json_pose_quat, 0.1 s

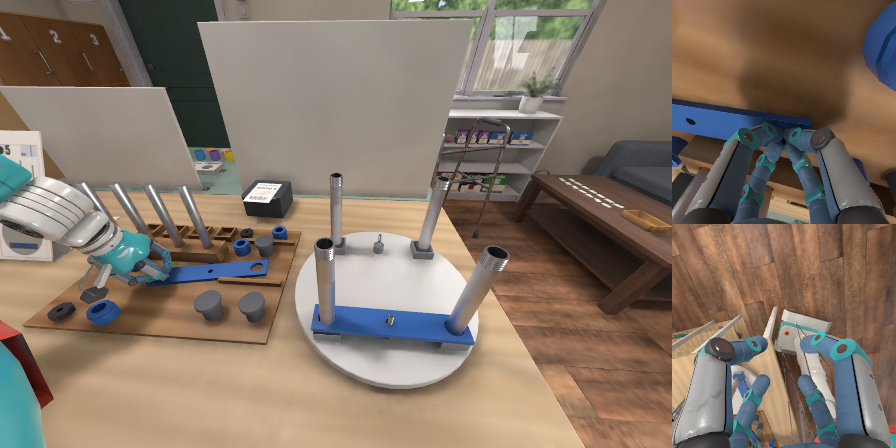R 299 -401 1192, 0 0 -100, -87 49 0, 46, tips 0 -30 123, 30 0 123, 0 30 123, -30 0 123. L 231 543 803, 32 5 -95, -95 6 -31, 5, tips 0 9 123, 10 0 123, 0 -10 123, -10 0 123. Base. Head 32 36. Camera 150 46 1175, 69 43 -59, 53 -85 0
{"right": {"position": [0.299, -0.401, 1.192], "rotation": [0.000, -0.504, 0.864, -0.001], "gripper": 0.046, "thumb": [0.000, -0.030, 0.123], "index": [0.030, 0.000, 0.123], "middle": [0.000, 0.030, 0.123], "ring": [-0.030, 0.000, 0.123]}, "left": {"position": [0.231, 0.543, 0.803], "rotation": [0.134, -0.681, 0.714, -0.092], "gripper": 0.005, "thumb": [0.000, 0.009, 0.123], "index": [0.010, 0.000, 0.123], "middle": [0.000, -0.010, 0.123], "ring": [-0.010, 0.000, 0.123]}, "base": [0.000, 0.000, 0.000], "head": [0.558, 0.629]}

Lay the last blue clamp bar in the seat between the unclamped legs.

{"right": {"gripper": 0.047}, "left": {"position": [0.221, 0.548, 0.803], "rotation": [0.124, -0.695, 0.704, -0.083], "gripper": 0.008, "thumb": [0.000, 0.011, 0.125]}}
